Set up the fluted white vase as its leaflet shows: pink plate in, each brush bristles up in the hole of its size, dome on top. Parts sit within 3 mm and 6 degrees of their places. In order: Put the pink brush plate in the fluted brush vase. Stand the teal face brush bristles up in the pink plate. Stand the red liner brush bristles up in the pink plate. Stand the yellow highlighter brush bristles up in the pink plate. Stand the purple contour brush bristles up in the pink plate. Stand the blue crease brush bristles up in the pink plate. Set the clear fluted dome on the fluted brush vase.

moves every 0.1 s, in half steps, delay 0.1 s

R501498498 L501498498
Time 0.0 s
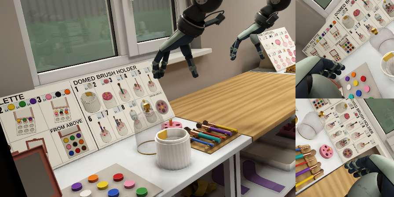C516 R581543494501600501416500554081t513490603i518589604m503590605r489590602e612471421 L515536428500600501585501447081t513510603i518411604m503411605r489410602e556474349

hold
Li501500500r500509501
Lm501500500r500536496
Li502500500m502500500r502554473
Lr502546457
Lr502523461
hold
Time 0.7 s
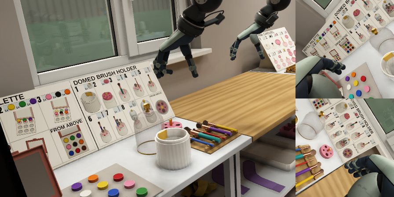C516 R581543494501600501416500554081t513490603i518589604m503590605r489590602e612471421 L515536428500600501585500447081t513510603i520411604m505411605r491466571e556474349

Lr500501493
Lr500500495
Lr500499496
Ri501500500r500491501
Rm501500500r500464495
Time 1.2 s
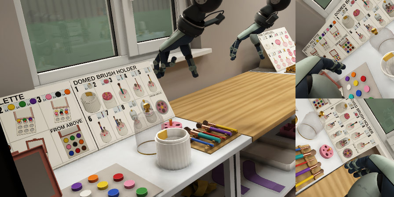C516 R581543494501600501416500554081t513490603i518589604m503590605r489590602e612471421 L515536428500600501585500447081t513511603i520411604m505411605r491466556e556474349

Ri502500500m502500500r502446473
Rr502455456
Rr502478459
Rr501496477
hold
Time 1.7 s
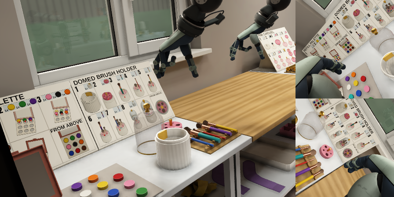C516 R581543494501600501416500554081t513490603i520589604m505590605r491534560e612471421 L515536428500600501585500447081t513511603i520411604m505411605r491466555e556474349

Rr500500497
B503497501
B510491503
B520481505
B529472508
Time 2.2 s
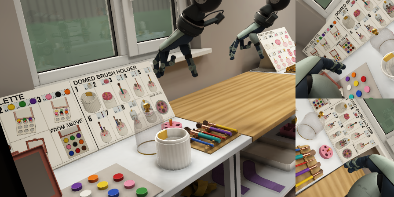C516 R580542495500600501415500553081t513489603i520589604m505590605r491534556e610471426 L514535430500600501585501447081t513511603i520411604m505411605r491466555e555474354

B537465510
B543460512
B547457513
B548455514
L503498497 B546457513
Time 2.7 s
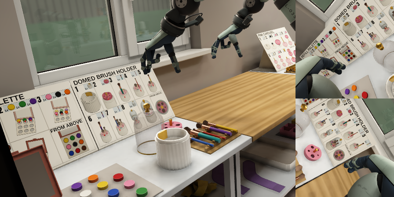C516 R567543523501600501413500550081t513489603i520589604m505590605r491534555e599471455 L504536454500600500587500451081t513511603i520411604m505411605r491466555e547474380

B542461512
B536466510
B529473508
B520481505
B509491502
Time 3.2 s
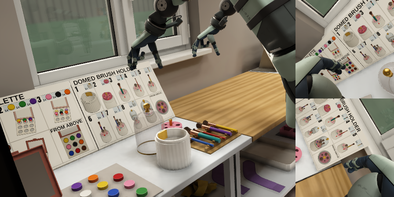C516 R554543546501600500411500546081t513489603i520589604m505590605r491534555e590471476 L494536475500600500589500454081t513511603i520411604m505411605r491466555e540474400

hold
hold
hold
hold
hold
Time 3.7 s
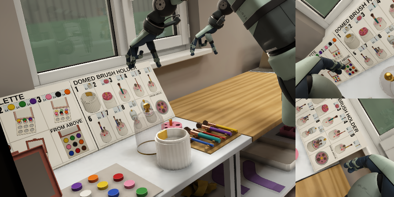C516 R554542546500600501411500546081t513489603i520589604m505590605r491534555e590471477 L494535475500600501589501454081t513511603i520411604m505411605r491466555e540474401

hold
hold
hold
R501500496 L501502496
R501514498e497516503 L501516498e497518503
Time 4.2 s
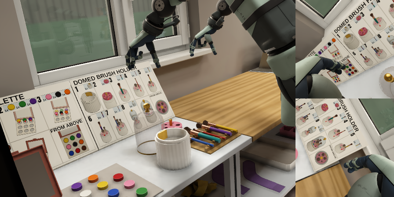C516 R554542547500600501411500546081t513489603i520589604m505590605r491534555e590471477 L493536476500600501589501454081t513511603i520411604m505411605r491466555e540474401

R500532500e497534503 L500532500e499534504
R501546498e497546503 L501544498e499546502
R501546498e497546503 L501544498e498546501
R503540497e499544502 L503540497e498544501
R503526497e502534501 L503528497e501536502
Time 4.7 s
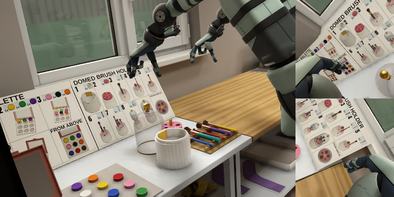C516 R553553547501600501411500546081t513489603i520589604m505590605r491534555e590481477 L493546476500600500589500454081t513511603i520411604m505411605r491466555e540484401

hold
L501498498
hold
R501500498
hold
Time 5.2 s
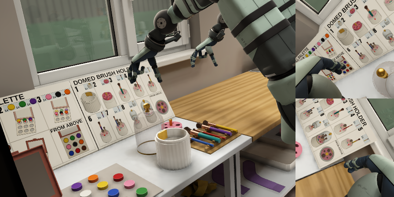C516 R553555547501600501411500546081t513489603i520589604m505590605r491534555e590483477 L493548476500600501589501454081t513511603i520411604m505411605r491466555e540486401

R498502499500494500500t500503501i500495501m500497500 L500502494501502498500t500497501i500505501m500503500
R489506501500482500500t500506501i500491501m500494500 L495506482505508491500t500494501i500509501m500506500
R476514503500466500500t500509501i500489501m500491500 L486512464510518482500t500491501i500511501m500509500
R458524500500450500500t500511501i500489500m500489500 L475518444513526471500t500489501i500511500m500511500
R442536493500438500500t500511500i500489500m500489500 L470526426517534463500t500489500i500511500m500511500
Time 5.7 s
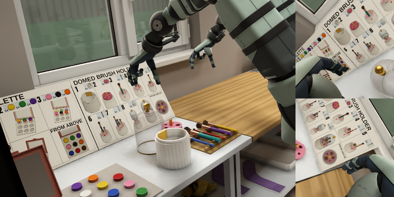C516 R550557548501600500405501530072t513497605i520579606m505583605r491534555e590484486 L491550472509600504584495446072t513503605i520421606m505418605r491466555e532489390

R431550479499430502500t500511500i500489500m500488500 L467534409522540456500t500489500i500511500m500512500
R424560467499426502500t500510500i500489500m500489500 L471540395522542454500t500490500i500511500m500511500
R422566455499424502500t500511500i500489500m500488500 L473544388521540458500t500489500i500511500m500512500
R419572449499424502500t500511500i500489500m500489500 L478544393517536463500t500489500i500511500m500511500
R423574445499424502500t500510500i500495500m500490500e454576561 L484540407513528471500t500490500i500505500m500510500
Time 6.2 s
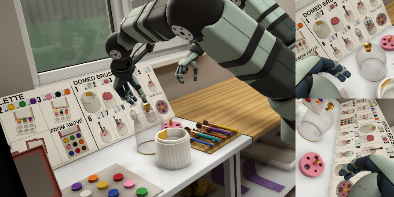C516 R530572540501600500406501466039t513512605i520562606m505565605r491534555e581497505 L485560447547588511555481419039t513488605i520438606m505435605r491466555e518505362

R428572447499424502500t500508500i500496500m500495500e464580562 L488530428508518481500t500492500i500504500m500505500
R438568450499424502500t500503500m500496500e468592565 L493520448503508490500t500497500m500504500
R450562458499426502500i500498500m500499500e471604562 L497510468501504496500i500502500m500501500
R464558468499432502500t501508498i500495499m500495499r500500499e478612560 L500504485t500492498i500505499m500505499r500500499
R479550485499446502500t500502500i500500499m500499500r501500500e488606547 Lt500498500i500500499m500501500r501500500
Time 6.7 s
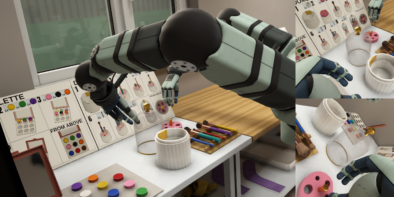C516 R513591527501600500449501414024t513520605i520556606m505557605r491534555e572520521 L482566432559580510543480412024t513480605i520444606m505443605r491466555e516510356

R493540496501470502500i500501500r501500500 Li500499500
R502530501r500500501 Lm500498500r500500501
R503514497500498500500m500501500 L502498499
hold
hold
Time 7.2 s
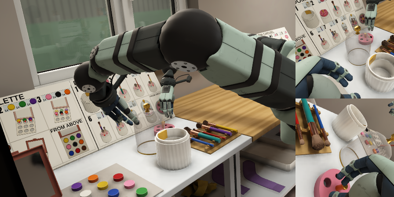C516 R511599526501600500467500406022t513522605i520557605m505556605r492534556e571530524 L482566432559580510543480412022t513478605i520443605m505443605r492466556e516510356

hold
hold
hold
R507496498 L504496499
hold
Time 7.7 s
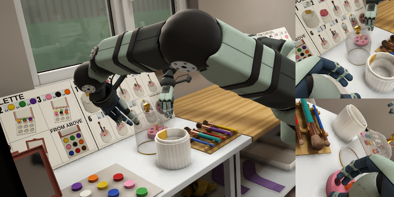C516 R511599526501600500467500406022t513522605i520557605m505556605r492534556e571530524 L482566432559580510543479412022t513478605i520443605m505443605r491466556e516510356

R505498497
hold
hold
R488498490
R472496483
R453492475502500501500
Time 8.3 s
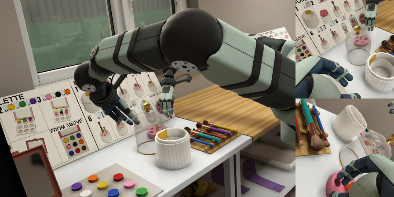C516 R510598525501600500467500406022t513522605i520557605m505556605r492534556e570532524 L482565432559580510543479412022t513478605i520443605m505443605r491466556e516510356

R442486470501498502500
R449490470
R461500478
R479510487 L504498499
R493516494
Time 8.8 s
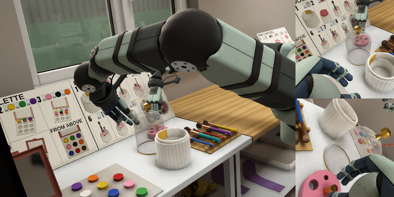C516 R497597519500600500468500405022t513522605i520557605m505556605r492534556e566541521 L482566432559580510543479412022t513478605i520443605m505443605r491466556e516510356

R501512496
hold
hold
R504498499
R504502499
R504518499502502501500
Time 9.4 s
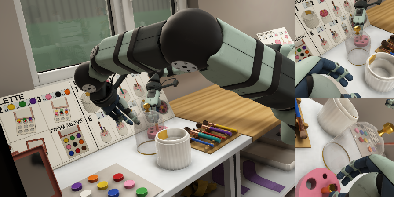C516 R496600518500600501468500405022t513522605i520557605m505556605r492534556e565543521 L482566432559580510543479412022t513478605i520443605m505443605r491466556e516510356

R504534499
R504538499
R504530499500500500500
R504518499
hold
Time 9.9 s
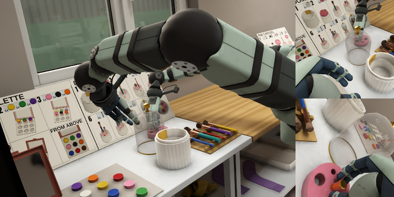C516 R496608519500600501467501406022t513522605i520557605m505556605r492534556e565547520 L482566432559580510543479412022t513478605i520443605m505443605r491466556e516510356

hold
hold
Rt500505500i500496500m500497500
Rt500506500i500495500m500495500
Rt500506500i500495500
Rt500506500i500494500m500495500
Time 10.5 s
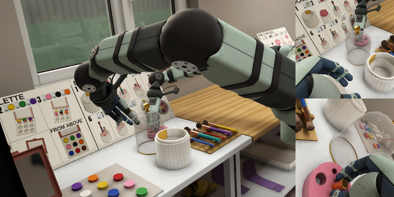C516 R496608519500600501467501406013t513527605i520553606m505553605r492534556e565547520 L482566432559580510543479412022t513478605i520443605m505443605r491466556e516510356

Rt500502500i500497500m500497500
Rt500505498i500497499m500498499r500500499
Rt500508497i499496498m500497498r500500497
Rt500506498i499497499m500498499
Rt500504499m500499500
Rt501504499m500499500r500500498
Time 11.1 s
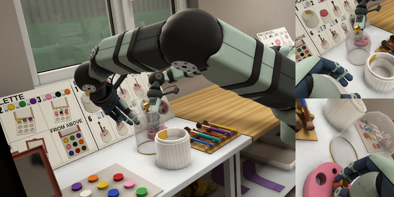C516 R496608519500600501467501406006t513531604i520550605m505549605r492534553e565547520 L482566432559580510543479412022t513478605i520443605m505443605r491466556e516510356

Rt501506498i500496499m500498499r500500498
Rr500500498
Rm500497499r500500498
R505490497r500500498
R505476497r500500498
R509458498500502500500i499496498r500501498
R516442501500506500500
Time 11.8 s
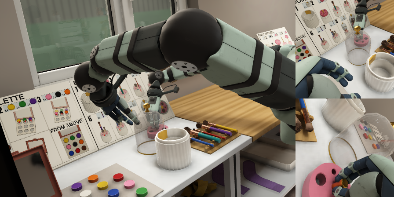C516 R496605518500600501467501406005t513531604i520550605m505549605r492534549e565543520 L482566432559580510543479412022t513478605i520443605m505443605r491466556e517510356

R530428499500510500500
R547416491500514500500t501507498i499495499m500497499r500501499
R554414479498518499500t501509498
R555418469498522499500t501510497m500496498r500501499
R549428454498524499500i499494498
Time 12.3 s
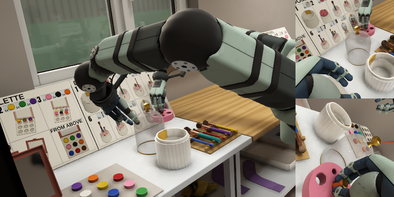C516 R505586517500600501455501411005t513532604i520549605m505549605r492536548e571513513 L482565432559580510543479412022t513478605i520443605m505443605r491466556e517510356

R541438439500526500500i499493498m499495498
R531448424501528498500
R521458410501528498500
R512468399499528498500
R505478395499526498500t501508498i498494498m501498499
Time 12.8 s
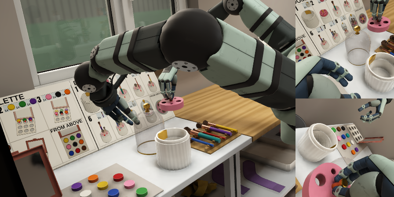C516 R513572498500600501435501424003t513532604i521549606m504547604r492536547e578492488 L482566432559580510543479412022t513478605i520443605m505443605r491466556e516510356

R498490395500526500500t501507498e527468425
R492502395500526500500i498495498e533474447
R491512399500524500500t501506498i499496498m500499499e527482464
R488518407500522500500t501505499r500500501e515490477
R488524421500520500500t501504499i499496499m500499500e506496487
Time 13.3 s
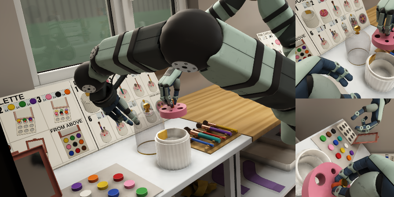C516 R511572471501600501419501442004t513532604i520550605m505547604r492536547e586485474 L482566432559580510543479412022t513478605i520443605m505443605r491466556e516510356

R493528441500518500500t501506498i499494498r500499501e496504493
R496530463500512500500e488508498
R501526484499506502500i499495498e486508506
R503518497t500505499i498496499e489506509
Rt500504499e494504507
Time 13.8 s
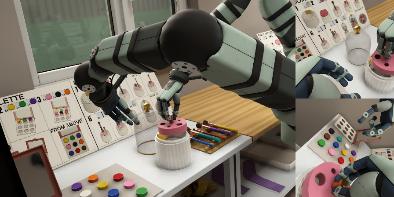C516 R509579459501600501413501451004t513532604i521549605m505547605r492535548e584486473 L482566432559580510543479412022t513478605i520443605m505443605r491466556e516510356

Rr500500501
Ri499496499
Rt500503499m500501500
R502498501t500502499i500497499r500500502
hold
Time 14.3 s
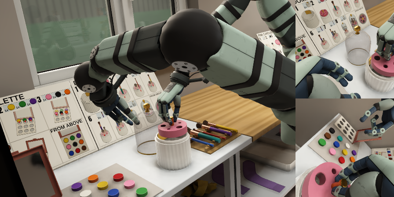C516 R509580459501600500413501451005t513531605i520550606m505548605r492535549e584486474 L482566432559580510543479412022t513478605i520443605m505443605r491466556e516510356

R501498502t500502499r500499502
R501498502t500505499i499496499m500499500
R501498502t501508497i499495498m500497498
Rt501510497i498494498m500496498r500501498
Rt501508497r500500498
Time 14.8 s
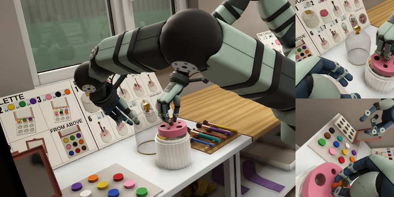C516 R509580460501600500413501451005t513531604i520549605m505548604r492534551e584487474 L482566432559580510543479412022t513478605i520443605m505443605r491466556e516510356

R502498501500502500500t501509497
R499502504499504504500t501510497i499493498r500501498
R498508506500504506500r500501498e493504515
Rm500496498
Rr500501498
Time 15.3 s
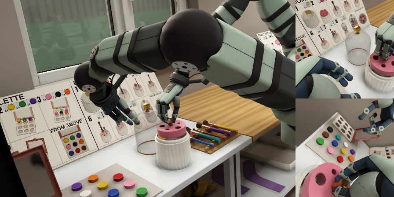C516 R508581460498600500412499453004t513532604i520549606m505548604r492535548e583487476 L482566432559580510543479412022t513478605i520443605m505443605r491466556e516510356

R504498501499500502500t501508497i499495498m500497499
Rt501507498
Rt501505498i499496498m500498499r500500501
hold
R502498501498498499500r500499502
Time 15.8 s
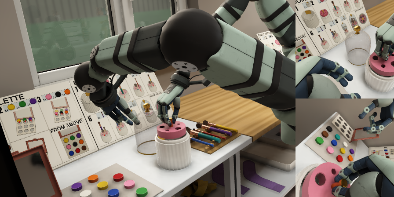C516 R508581461498600500412498453005t513531604i521549605m505548604r492536547e583487476 L482566432559580510543479412022t513478605i520443605m505443605r491466556e516510356

R502498501496498501500t501508497i498495498m500497499e495504524
R502498501496498501500t501511497i498494498r500499500e495504524
Ri498493498m499496499r500501499e497504511
hold
Rm500496498
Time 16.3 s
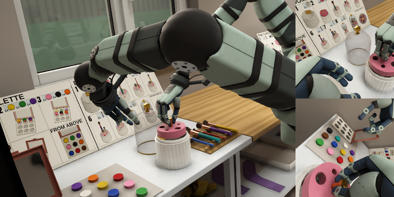C516 R508581461498600498412497452004t513532604i520550605m505548605r492536548e583487479 L482566432559580510543479412022t513478605i520443605m505443605r491466556e516510356

Rt501508497i499494498m500497498
Rt501506498i499495498m500498499
R502498501500498500500t501504499i499496499m500499500r500499500
R504498499502496501500r500499501e497502511
R504502499502494501500t501505498m500499499e495504517
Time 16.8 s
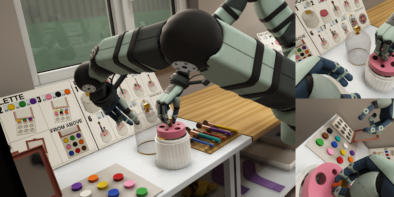C516 R508581460498600498413497451005t513531605i520550606m505548605r492536547e583487480 L482566432559580510543479412022t513478605i520443605m505443605r491466556e516510356

R504506499e492506519
R502508501t500504499i500497499r500500502e492508514
R502510501t500504499i500496499m500499500r500499502e491508510
R504510501t500508497i499494497m500497499r500500501
R504510501t501509497r500500499
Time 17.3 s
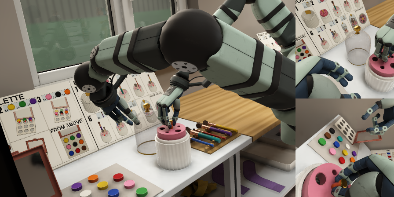C516 R508584460498600499414498449005t513530605i520549606m505547604r492535550e582488482 L482566432559580510543479412022t513478605i520443605m505443605r491466556e516510356

R502510501i499495498r500501498
R502510501t501510497i499494498
R502510501t501511496i499493498m500496498r500501498
R504510501
R504510501
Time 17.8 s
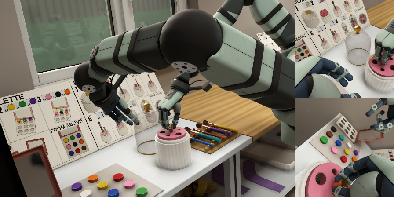C516 R508587460498600499414498449004t513532604i521549605m505547604r492536547e580490483 L482566432559580510543479412022t513478605i520443605m505443605r491466556e516510356

R502508501t501510497
R502510501
R502510501
R502510501t501509497m500497499
Rt501508497i498494498
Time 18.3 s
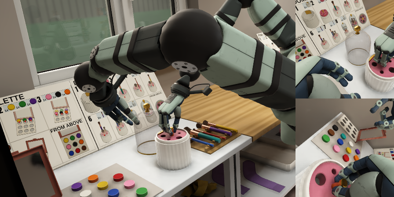C516 R508590460498600499414498449004t513532604i521549605m505547604r492536547e578491483 L482566432559580510543479412022t513478605i520443605m505443605r491466556e516510356

Rm500498499
R504498501t501507498i498495498
Ri499494498
hold
Rt501508497
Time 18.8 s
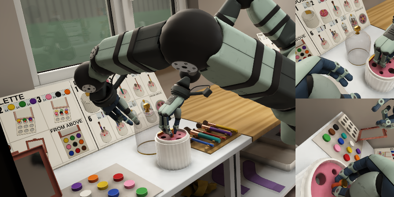C516 R509591460498600499414498449004t513531604i520549605m505547604r492536547e578491483 L482566432559580510543479412022t513478605i520443605m505443605r491466556e516510356

R502500501t500505499i499496499m500499500
Rt500501500i499499500m500499500
Rt500499500i499501500m500501500
Rt500499500
Rt500499500i500501500m500501500
Rt500499500i500501500m500502500
Rt500496500i500504500m500505500
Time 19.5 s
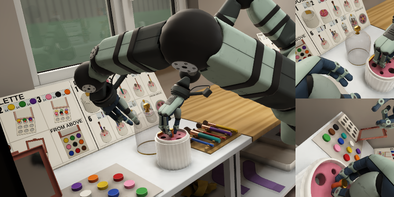C516 R508591460498600499414497449008t513529605i520551606m505549604r492536547e577492483 L482566432559580510543479412022t513478605i520443605m505443605r491466556e516510356

Rt500492499i500508499m500509500r500499503
Rt500493500i500506500m500507501r500498505
Ri500503500r500498506
Rr500499505
Ri500499500r500499504
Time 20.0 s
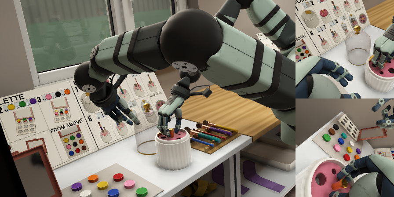C516 R508591460498600499414498449023t512522605i520557605m505557605r492534553e577492483 L482566432559580510543479412022t513478605i520443605m505443605r491466556e516510356

R502492501
R504476501
R507466506499498502500
R514470523499494504500
R522480544496490505500
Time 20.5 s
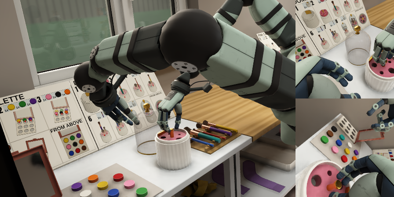C516 R509585462497600499415496448023t512522605i520557605m505557605r492533555e581489485 L482566432559580510543480412022t513478605i520443605m505443605r491466556e516510356

R535492571495484509500
R545504593495482511500
R557516607493480510500
R562526606493482508500
R566536599
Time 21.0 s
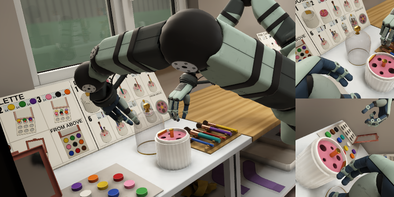C516 R521588486489599492425487436023t512522605i520557605m505557605r492533555e589491507 L482566432559580510543479412022t513478605i520443605m505443605r491466556e516510356

R561544583
R545546559
R526544537
R509540517
R501530504
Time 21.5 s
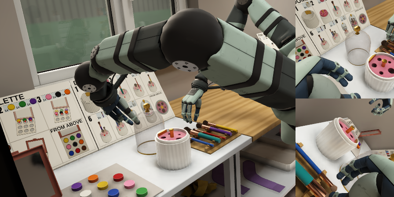C516 R531599500489599492425486435023t512522605i520557605m505557605r492533555e591498518 L482565432559580510543479412022t513478605i520443605m505443605r491466556e516510356

R499514498
R501502498
hold
hold
R501512498
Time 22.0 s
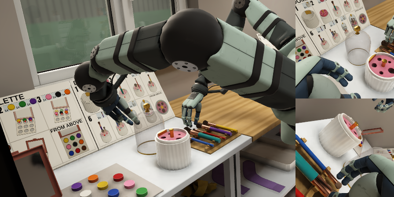C516 R530601500489599492425487435023t512522605i520557605m505557605r492533555e590500519 L482565432559580510543479412022t513478605i520443605m505443605r491466556e516510356

R499526498
R499530498
R499526498
R501522498
R501518498
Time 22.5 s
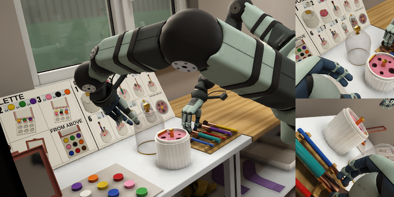C516 R530608499489599492425487435023t512522605i520557605m505557605r492533555e586504520 L482566432559580510543479412022t513478605i520443605m505443605r491466556e516510356

hold
hold
R502498501501500502500
hold
hold
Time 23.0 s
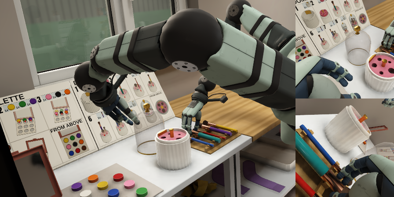C516 R530609499488599492426486435023t512522605i520557605m505557605r492533555e585505521 L482566432559580510543479412022t513478605i520443605m505443605r491466556e516510356

Rt500503500i500498500m500498500
Rt500506500i500494500m500495500
hold
Ri500494500m500495500
Rt500506498i499497499m500498499
Rt501515495i499494498m500494497r500501498
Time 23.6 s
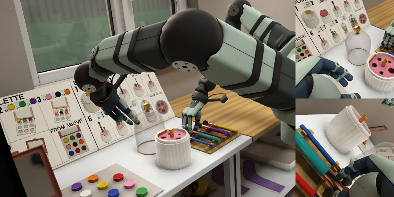C516 R530609499488599492426486435017t512524605i521553606m505554606r492533555e585505521 L482566432559580510543479412022t513478605i520443605m505443605r491466556e516510356

Rt502523491i498490496m500491495r500500497
Rt503524491i498489496m500489495
Ri498488495r500500498
Rm499489495r500500498
Rr500500498
